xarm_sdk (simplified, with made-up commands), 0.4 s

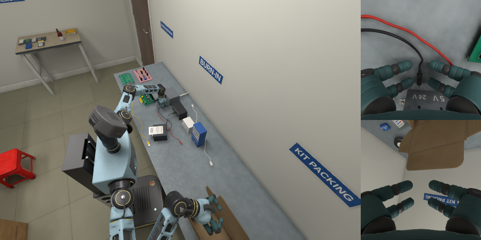R 464 -386 393, 77 -28 -58, 24 96 -14, 25, tips 19 -20 109, 19 20 109, -19 20 109, -19 -20 109. L 364 645 8, 0 0 -100, -36 93 0, 26, tips 19 21 109, 19 -21 109, -19 -21 109, -19 21 109. Base. Camera 268 -447 1146, 16 61 -78, 97 -23 2
right.set_servo_cartesian([464.1, -386.4, 393.2, -166.3, 53.6, 177.1])
right.set_gripper_position(188)
right.move_thumb(18.6, -20.5, 108.8)
right.move_index(18.6, 20.4, 109.1)
right.move_middle(-18.6, 20.4, 109.1)
right.move_ring(-18.6, -20.5, 109.1)
left.set_servo_cartesian([363.8, 644.7, 7.5, 179.8, 0.0, -158.7])
left.set_gripper_position(198)
left.move_thumb(18.6, 21.0, 109.1)
left.move_index(18.6, -21.2, 109.0)
left.move_middle(-18.6, -20.9, 109.2)
left.move_ring(-18.6, 20.6, 108.7)
base.move(0.0, 0.0, 0.0)

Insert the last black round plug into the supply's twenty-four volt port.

right.set_servo_cartesian([464.1, -386.5, 393.2, -166.3, 53.7, 177.1])
right.set_gripper_position(191)
right.move_thumb(18.6, -20.2, 108.0)
right.move_index(18.6, 20.5, 108.7)
right.move_middle(-18.6, 20.5, 108.7)
right.move_ring(-18.6, -20.5, 108.7)
left.set_servo_cartesian([364.4, 645.1, -9.3, 180.0, -0.4, -141.9])
left.set_gripper_position(200)
left.move_thumb(18.6, 21.6, 108.8)
left.move_index(18.6, -21.8, 109.1)
left.move_middle(-18.6, -21.1, 108.5)
left.move_ring(-18.6, 20.7, 108.5)
base.move(-0.1, 0.0, 0.0)
